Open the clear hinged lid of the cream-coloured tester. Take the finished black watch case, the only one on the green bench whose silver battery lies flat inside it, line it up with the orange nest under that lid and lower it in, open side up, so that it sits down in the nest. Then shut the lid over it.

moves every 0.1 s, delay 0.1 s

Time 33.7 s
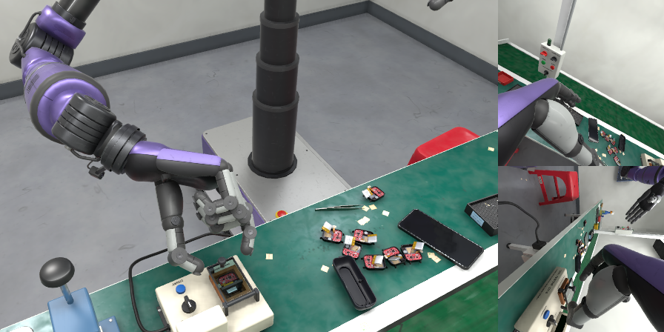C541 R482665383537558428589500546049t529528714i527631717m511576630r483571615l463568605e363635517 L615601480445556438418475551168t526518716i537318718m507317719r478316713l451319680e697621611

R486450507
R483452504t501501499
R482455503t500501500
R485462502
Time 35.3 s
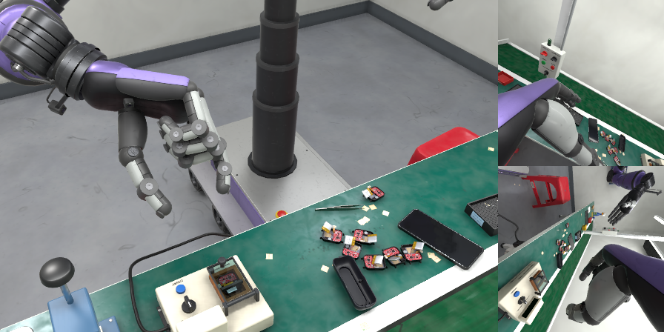C541 R472631387538559428588500547049t527529718i527634719m511576630r483571615l463568605e351620514 L615601480445556438417475551168t526518716i537318718m507317719r478316713l451319680e697621611

hold
hold
hold
hold
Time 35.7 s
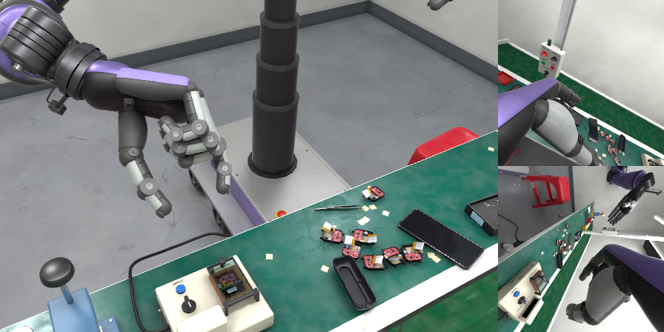C541 R472631387538559428588500547049t527529718i527634719m511576630r483571615l463568605e351620514 L615601480445556438417475551168t526518716i537318718m507317719r478316713l451319680e697621611

done
